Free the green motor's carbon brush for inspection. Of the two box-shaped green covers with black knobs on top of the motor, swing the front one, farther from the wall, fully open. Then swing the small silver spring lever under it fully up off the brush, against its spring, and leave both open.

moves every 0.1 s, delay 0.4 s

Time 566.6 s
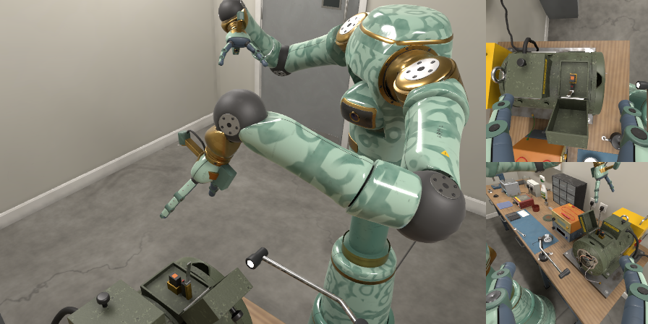C531 R502572472514544411402490480083t500450596i500549597e532594543 L481595376457589516563517576083t500550597i500450597e557578350

hold
hold
hold
hold
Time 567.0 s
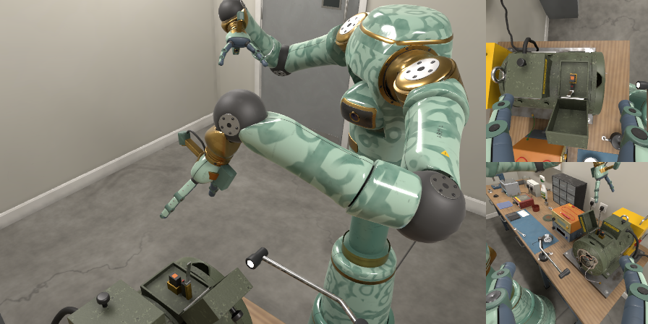C531 R502572472514544411402490480083t500450596i500549597e532594543 L481595376457589516563517576083t500550597i500450597e557578350

done
